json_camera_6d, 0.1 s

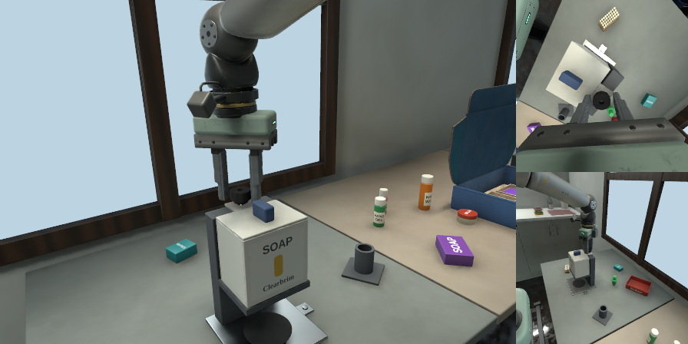R -28 30 531, 4 95 32, -96 -5 28, 41. Camera 413, -4 -95 -31
{"arm": {"position": [-0.028, 0.030, 0.531], "rotation": [-0.285, 0.316, -0.905, -0.958, -0.050, 0.284], "gripper": 0.041}}

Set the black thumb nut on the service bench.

{"arm": {"position": [-0.027, 0.030, 0.531], "rotation": [-0.717, 0.247, -0.651, -0.695, -0.198, 0.691], "gripper": 0.041}}
